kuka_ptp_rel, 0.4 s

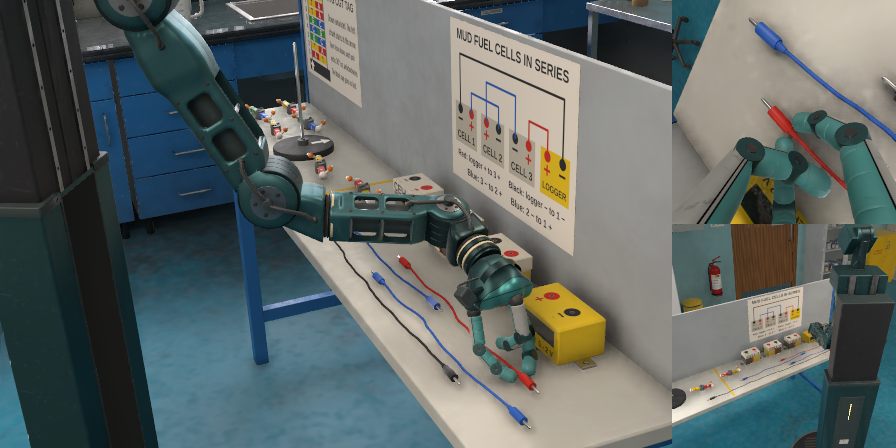R joints -10 20 64 -72 -60 -94, 594 -70 21, 33 -40 -85, -54 66 -52, 26, tips 0 29 107, 16 9 154, -15 9 154. Torso joints 697. Base. Camera 603 -1206 743, -20 89 -40, 98 19 -7

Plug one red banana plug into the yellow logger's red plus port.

PTP_REL {A1 -0.01, A2 -0.15, A3 0.28, A4 0.04, A5 -0.04, A6 -0.09}
GRIP(0.0)
SET_index({index_x -6.6, index_y -3.0, index_z -6.4})
SET_middle({middle_x 4.7, middle_y -3.0, middle_z -5.5})
